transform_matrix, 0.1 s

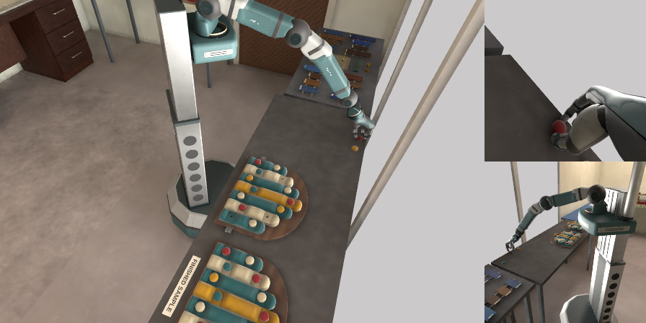R 676 -337 15, 0 0 -100, 86 -50 0, 13, tips 15 28 124, 15 68 125, 6 44 74. Base. Camera -189 -1177 997, 21 64 -74, 96 -29 2
matrix: 0.502 0.865 0.002 0.676 0.865 -0.502 0.002 -0.337 0.003 0.001 -1.000 0.015; gripper: 0.013; thumb: 0.015 0.028 0.124; index: 0.015 0.068 0.125; middle: 0.006 0.044 0.074
base: 0.000 0.000 0.000

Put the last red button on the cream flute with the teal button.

matrix: 0.503 0.865 -0.002 0.674 0.865 -0.503 0.003 -0.337 0.002 -0.003 -1.000 0.016; gripper: 0.011; thumb: 0.015 0.029 0.124; index: 0.015 0.067 0.125; middle: 0.006 0.044 0.073
